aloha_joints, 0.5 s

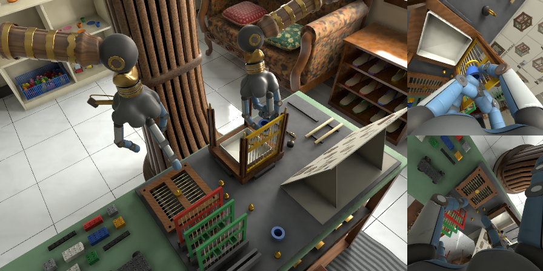R joints 79 91 -108 134 77 -76 -38, 462 -359 340, 0 0 -100, -9 100 0, 52, tips 0 -36 179, 145 0 158, 0 36 179, -146 0 157. L joints 31 80 -123 126 35 -74 11, 538 36 221, 40 -7 -91, 17 99 0, 37, tips 0 24 181, -26 0 112, -1 -32 181, 16 0 145. Torso joints 541. Base. Camera 1054 -528 973, -58 35 -73, 58 81 -7
[0.549, 1.390, -2.149, 2.201, 0.619, -1.287, 0.187, 0.19, 0.000, 0.024, 0.181, -0.026, 0.000, 0.112, -0.001, -0.032, 0.181, 0.016, 0.000, 0.145, 1.373, 1.581, -1.893, 2.347, 1.346, -1.330, -0.666, 0.27, 0.000, -0.036, 0.179, 0.145, 0.000, 0.158, 0.000, 0.036, 0.179, -0.146, 0.000, 0.157, 0.541, 0.000, 0.000, 0.000]

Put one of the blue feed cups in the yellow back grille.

[0.551, 1.377, -2.170, 2.165, 0.608, -1.251, 0.178, 0.11, 0.000, 0.022, 0.180, -0.026, 0.000, 0.113, 0.000, -0.029, 0.180, 0.019, 0.000, 0.140, 1.374, 1.581, -1.893, 2.347, 1.346, -1.330, -0.666, 0.27, 0.000, -0.035, 0.179, 0.147, 0.000, 0.158, 0.000, 0.036, 0.179, -0.146, 0.000, 0.158, 0.541, 0.000, 0.000, 0.000]
